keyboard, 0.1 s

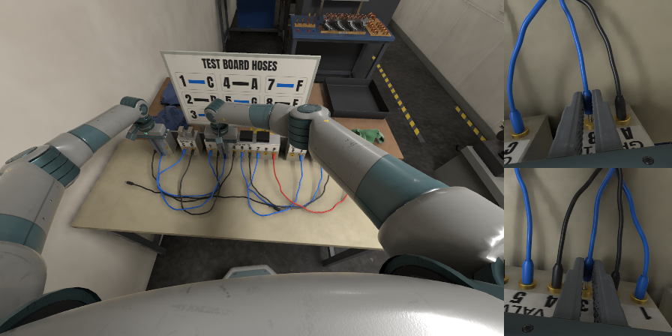R -124 702 539, 0 100 0, -100 0 7, 12. L -426 703 559, 0 100 0, -100 0 7, 12. Base. Head -5 56. Camera 763, 0 83 56, 100 0 0

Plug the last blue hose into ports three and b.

R> w4 x12 L> d1 w4 x12
